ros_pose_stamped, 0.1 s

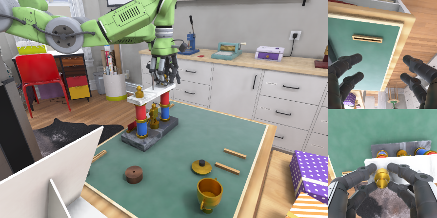R 632 -54 205, 0 0 -100, -62 -78 0, 16, tips 18 -16 147, 18 16 147, -18 16 147, -18 -16 147. L 669 151 113, 38 -20 -90, 48 88 0, 68, tips 18 42 146, 18 -42 146, -18 -42 147, -18 42 146. Base. Camera 621 -734 424, 1 90 -45, 100 -2 -1
right_pose: {position: {x: 0.6321, y: -0.0538, z: 0.2048}, orientation: {x: -0.944, y: 0.329, z: -0.001, w: 0.001}}
right_gripper: {position: 0.0162}
right_thumb: {thumb_x: 0.0183, thumb_y: -0.0163, thumb_z: 0.1467}
right_index: {index_x: 0.0184, index_y: 0.0160, index_z: 0.1467}
right_middle: {middle_x: -0.0184, middle_y: 0.0163, middle_z: 0.1465}
right_ring: {ring_x: -0.0184, ring_y: -0.0159, ring_z: 0.1467}
left_pose: {position: {x: 0.6694, y: 0.1514, z: 0.1130}, orientation: {x: 0.240, y: 0.945, z: -0.054, w: 0.216}}
left_gripper: {position: 0.0678}
left_thumb: {thumb_x: 0.0180, thumb_y: 0.0418, thumb_z: 0.1463}
left_index: {index_x: 0.0184, index_y: -0.0419, index_z: 0.1462}
left_middle: {middle_x: -0.0184, middle_y: -0.0419, middle_z: 0.1466}
left_ring: {ring_x: -0.0184, ring_y: 0.0417, ring_z: 0.1465}
base: {forward: 0.0000, left: 0.0000, turn_left: 0.000}

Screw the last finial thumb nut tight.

right_pose: {position: {x: 0.6322, y: -0.0531, z: 0.2051}, orientation: {x: -0.940, y: 0.342, z: 0.000, w: 0.000}}
right_gripper: {position: 0.0066}
right_thumb: {thumb_x: 0.0183, thumb_y: -0.0111, thumb_z: 0.1467}
right_index: {index_x: 0.0184, index_y: 0.0108, index_z: 0.1467}
right_middle: {middle_x: -0.0184, middle_y: 0.0113, middle_z: 0.1465}
right_ring: {ring_x: -0.0184, ring_y: -0.0108, ring_z: 0.1467}
left_pose: {position: {x: 0.6696, y: 0.1514, z: 0.1129}, orientation: {x: 0.240, y: 0.945, z: -0.053, w: 0.215}}
left_thumb: {thumb_x: 0.0180, thumb_y: 0.0420, thumb_z: 0.1463}
left_index: {index_x: 0.0184, index_y: -0.0424, index_z: 0.1462}
left_ring: {ring_x: -0.0184, ring_y: 0.0421, ring_z: 0.1465}
